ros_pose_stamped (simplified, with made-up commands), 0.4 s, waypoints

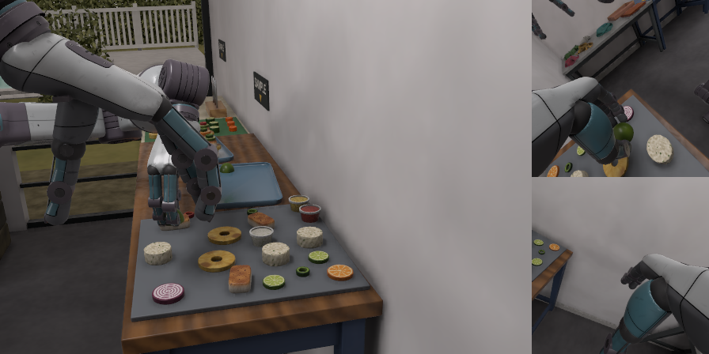R 582 -329 312, 1 0 -100, 100 0 1, 119, tips 21 -14 152, 30 130 154, 6 130 155. L 568 93 126, -1 0 -100, 10 99 0, 33, tips 21 -30 153, 33 -83 154, 9 -84 154. Camera 679 -806 496, 7 94 -33, 100 -9 -3
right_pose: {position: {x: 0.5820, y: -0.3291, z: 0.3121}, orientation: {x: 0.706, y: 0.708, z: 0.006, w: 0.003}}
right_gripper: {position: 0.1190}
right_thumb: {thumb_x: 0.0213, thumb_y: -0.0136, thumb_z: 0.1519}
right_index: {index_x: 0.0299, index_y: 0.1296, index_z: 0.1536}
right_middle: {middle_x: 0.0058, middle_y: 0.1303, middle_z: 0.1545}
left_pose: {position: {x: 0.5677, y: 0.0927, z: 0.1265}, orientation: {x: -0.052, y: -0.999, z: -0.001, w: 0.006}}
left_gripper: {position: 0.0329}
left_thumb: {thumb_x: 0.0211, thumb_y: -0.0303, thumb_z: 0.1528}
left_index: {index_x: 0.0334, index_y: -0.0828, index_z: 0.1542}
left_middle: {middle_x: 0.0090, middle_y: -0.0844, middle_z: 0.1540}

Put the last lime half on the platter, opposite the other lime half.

right_pose: {position: {x: 0.5821, y: -0.3290, z: 0.3123}, orientation: {x: 0.706, y: 0.708, z: 0.005, w: 0.004}}
right_thumb: {thumb_x: 0.0212, thumb_y: -0.0135, thumb_z: 0.1519}
right_index: {index_x: 0.0300, index_y: 0.1295, index_z: 0.1536}
left_pose: {position: {x: 0.5882, y: 0.1670, z: 0.1458}, orientation: {x: 0.176, y: -0.984, z: 0.000, w: 0.005}}
left_gripper: {position: 0.0184}
left_thumb: {thumb_x: 0.0214, thumb_y: -0.0338, thumb_z: 0.1524}
left_index: {index_x: 0.0331, index_y: -0.0810, index_z: 0.1538}
left_middle: {middle_x: 0.0089, middle_y: -0.0827, middle_z: 0.1535}
